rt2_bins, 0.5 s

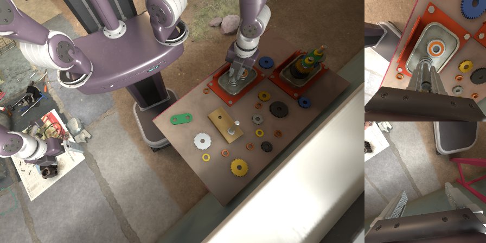R 284 -362 861, 0 0 -100, 0 100 0, 94. L 279 355 896, 1 0 -100, 81 58 0, 20. Base. Camera 567 42 1453, -34 7 -94, 42 91 -8

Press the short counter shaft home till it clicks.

0 128 128 128 128 128 128 0 130 128 107 128 128 128 200 128 128 128
